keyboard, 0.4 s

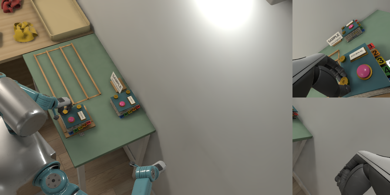R 229 1492 581, 1 100 0, 77 -1 64, 0, tips 21 44 80, 18 48 125, 6 43 74. L -251 1581 949, 0 100 0, -64 0 -77, 18, tips 15 -30 125, 24 -62 125, 6 -63 126. Base. Camera 1665, 10 82 56, 99 -12 0

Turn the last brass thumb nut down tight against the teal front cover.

L> s1 e35 x16 thumb 0 -2 -1 index 0 2 -1 middle 1 1 -1
